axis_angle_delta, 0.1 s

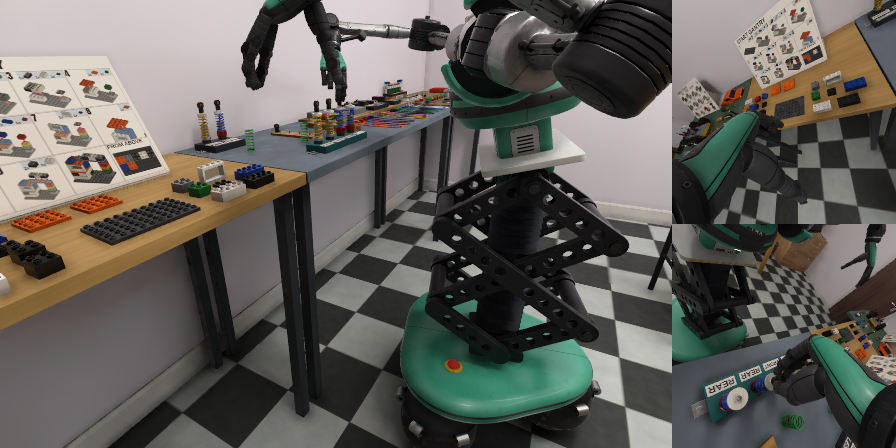R 487 -175 937, 0 -1 -100, -42 91 -1, 5, tips 15 34 124, 24 53 125, 6 55 125, -10 41 66, -22 39 59. L 362 432 1020, -1 -1 -100, -98 -19 1, 96, tips 15 12 123, 21 -106 124, 4 -106 125, -13 -107 122, -28 -104 102. Base. Camera 139 951 1042, 29 -87 -41, -95 -30 -3

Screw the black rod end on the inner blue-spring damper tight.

right position: -0.1 0.0 0.0; rotation: 0.02 -0.01 -1.00 27.5; gripper: 0.0; thumb: 0.2 1.7 -0.5; index: -0.2 -0.7 -0.2; middle: 0.0 -0.7 -0.3; ring: 0.0 0.0 -0.3; little: 0.1 0.0 -0.3
left position: -0.1 -0.1 0.1; rotation: 0.83 -0.55 0.10 0.1
